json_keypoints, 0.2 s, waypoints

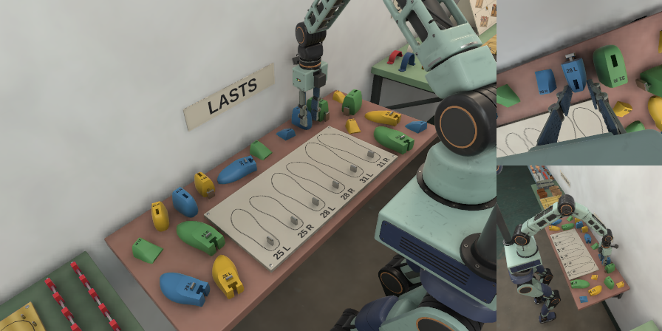R 552 -190 47, 1 0 -100, -7 -100 0, 38. Base. Camera -107 616 724, 60 -48 -64, -68 -73 -10
{"arm": {"points": [551.6, -190.2, 167.1, 554.4, -161.4, 47.1, 550.1, -219.1, 47.1]}, "base": [0.0, 0.0, 0.000]}

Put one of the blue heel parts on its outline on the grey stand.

{"arm": {"points": [551.7, -190.8, 167.2, 554.0, -166.3, 47.3, 550.5, -214.2, 47.1]}, "base": [-0.2, -0.2, 0.000]}
